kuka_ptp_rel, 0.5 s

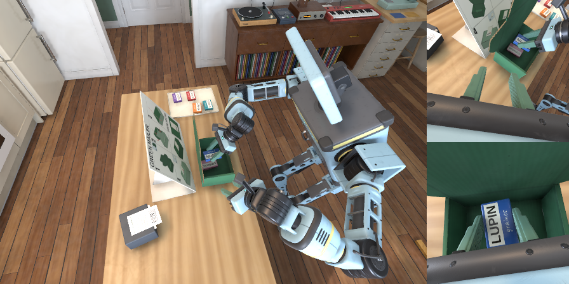R joints 110 13 -69 99 -137 98 67, 597 0 96, 62 6 -78, 11 -99 0, 49. L joints 126 59 -67 94 -66 72 -24, 580 247 241, 35 -66 -66, -88 -47 0, 40. Torso joints 341. Base. Camera 708 574 933, -12 -60 -79, -98 18 1

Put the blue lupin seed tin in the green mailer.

R: PTP_REL {A1 -4.38, A2 0.61, A3 -3.21, A4 -2.14, A5 -4.37, A6 -5.52, A7 0.07}
R: GRIP(43.2)
L: PTP_REL {A1 0.01, A2 0.08, A3 0.02, A4 0.10, A5 0.02, A6 -0.01, A7 0.03}
